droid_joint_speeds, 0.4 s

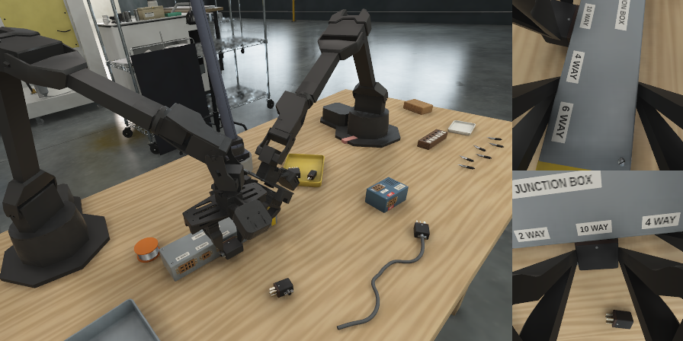R joints 51 17 105 1 60 47, 305 -160 40, -2 -1 -100, -7 100 -1, 38. L joints 71 35 87 12 20 165, 248 -103 26, 14 -62 -77, -97 -24 1, 63. Camera 724 -309 464, -76 39 -52, 50 86 -7

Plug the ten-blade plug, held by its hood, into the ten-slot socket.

[0.00, 0.00, 0.00, 0.03, 0.03, -0.09, 0.50, 0.00, 0.00, 0.00, 0.01, 0.00, -0.01, 0.13]
